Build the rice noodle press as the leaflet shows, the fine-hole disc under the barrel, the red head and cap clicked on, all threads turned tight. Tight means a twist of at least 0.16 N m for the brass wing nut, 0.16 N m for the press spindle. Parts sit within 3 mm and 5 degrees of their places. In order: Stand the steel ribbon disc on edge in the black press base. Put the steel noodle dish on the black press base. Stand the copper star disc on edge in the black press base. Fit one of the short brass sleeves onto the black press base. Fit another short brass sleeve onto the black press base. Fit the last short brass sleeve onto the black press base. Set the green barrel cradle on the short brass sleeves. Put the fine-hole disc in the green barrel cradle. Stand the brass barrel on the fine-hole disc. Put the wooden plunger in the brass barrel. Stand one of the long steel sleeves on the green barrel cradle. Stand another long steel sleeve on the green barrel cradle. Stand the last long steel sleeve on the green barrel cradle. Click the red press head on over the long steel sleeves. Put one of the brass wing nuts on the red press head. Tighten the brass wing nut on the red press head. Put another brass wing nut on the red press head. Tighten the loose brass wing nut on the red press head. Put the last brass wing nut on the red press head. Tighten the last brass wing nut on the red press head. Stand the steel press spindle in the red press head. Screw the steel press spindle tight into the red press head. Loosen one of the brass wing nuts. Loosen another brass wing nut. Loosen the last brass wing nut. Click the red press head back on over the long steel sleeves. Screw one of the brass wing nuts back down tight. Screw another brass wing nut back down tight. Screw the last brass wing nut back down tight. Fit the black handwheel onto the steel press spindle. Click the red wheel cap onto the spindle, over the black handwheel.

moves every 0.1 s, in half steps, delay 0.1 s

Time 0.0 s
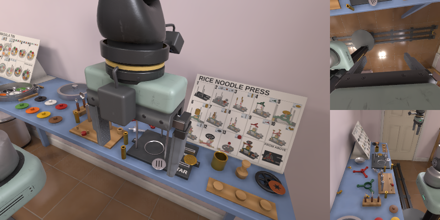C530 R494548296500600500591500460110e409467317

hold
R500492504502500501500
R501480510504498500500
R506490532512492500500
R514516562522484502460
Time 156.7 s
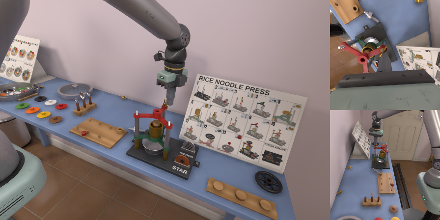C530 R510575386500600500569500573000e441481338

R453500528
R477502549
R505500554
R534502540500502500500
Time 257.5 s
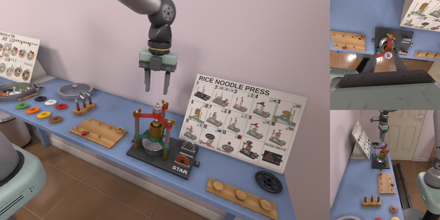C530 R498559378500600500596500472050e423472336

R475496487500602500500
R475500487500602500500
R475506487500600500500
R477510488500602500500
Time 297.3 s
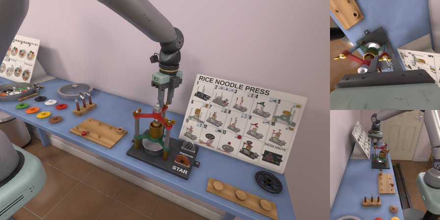C530 R507578390500600500571500570035e443482337

R500500500500552500500
R500500500500574500500
R500500500500582500500
R500500500500582500500
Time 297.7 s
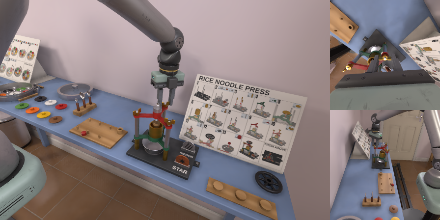C530 R507578390500600500593500536035e442482339

R500500500500580500500
R500500500500570500500
R500500500500548500500
R500500500500532500500
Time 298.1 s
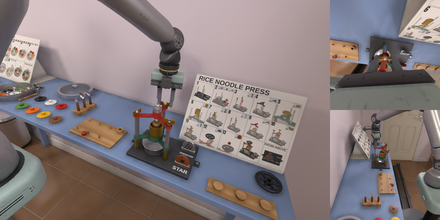C530 R507578390500600500598500482035e440481343

R500500500500528500500
R500500500500530500500
R500500500500530500500
R500500500500522500500
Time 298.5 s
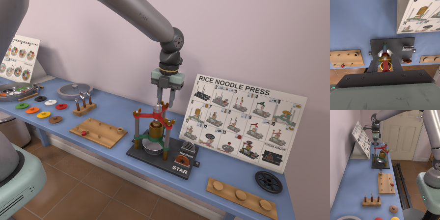C530 R507578390500600500592500461035e439481344

R498500499500512500500
hold
hold
R498500499500502500515
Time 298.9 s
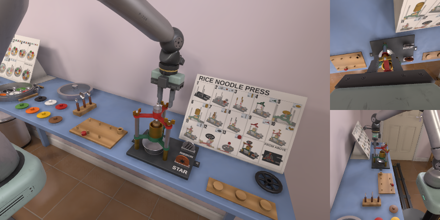C530 R507578390500600500590500455035e438481344

hold
hold
hold
hold
hold
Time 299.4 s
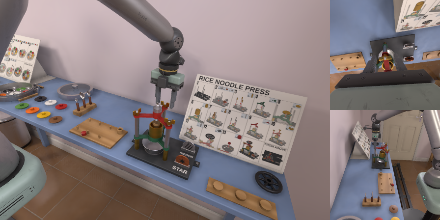C530 R507578390500600500589500455050e438481344

R500478500
R502456497
R507446476500496500500
R513452447500490500460
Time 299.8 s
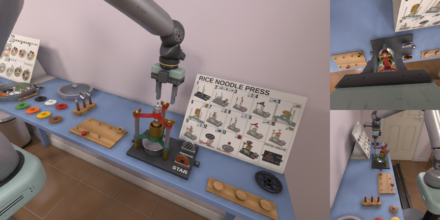C530 R507571389500600500589500455050e437480344

R520464416500482500460
R523482400500478500460
R520508416499482502483e504496463
R513528444499488502500
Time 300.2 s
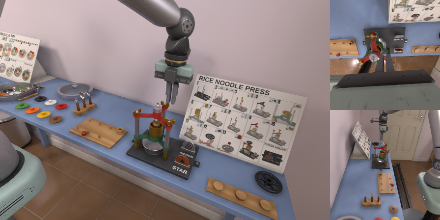C530 R512565370500600500594500467000e434477336

R507542474
R502544492
R500530500
R500512500
